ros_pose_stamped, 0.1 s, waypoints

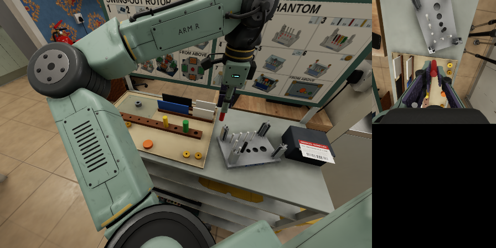R 502 -279 1061, 0 1 -100, -84 55 0, 14. Base. Head -23 47. Camera 229 -31 1348, 63 -27 -73, -39 -92 0
pose: {position: {x: 0.5017, y: -0.2786, z: 1.0610}, orientation: {x: -0.475, y: 0.880, z: 0.003, w: 0.002}}
gripper: {position: 0.0136}
base: {forward: 0.0000, left: 0.0000, turn_left: 0.000}
head: {pan: -0.401, tilt: 0.821}

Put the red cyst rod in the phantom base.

pose: {position: {x: 0.4445, y: -0.3333, z: 1.0547}, orientation: {x: -0.473, y: 0.881, z: 0.001, w: -0.003}}
gripper: {position: 0.0075}
base: {forward: -0.0002, left: -0.0001, turn_left: 0.001}
head: {pan: -0.397, tilt: 0.820}
